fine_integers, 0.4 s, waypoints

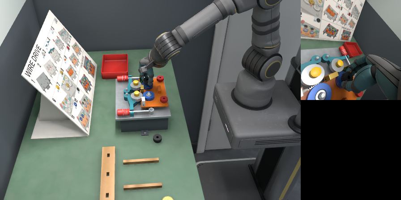R 449 -16 938, -1 1 -100, 42 -91 -1, 22, tips 13 22 104, 20 56 105, 5 56 105. Base. Camera 507 832 1583, -6 -75 -66, -100 8 0
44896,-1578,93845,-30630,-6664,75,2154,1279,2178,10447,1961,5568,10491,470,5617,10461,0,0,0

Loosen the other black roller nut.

44807,-1546,94009,-24174,-20027,65,704,1466,4237,9796,1900,4628,10233,533,4850,10147,-3,4,2
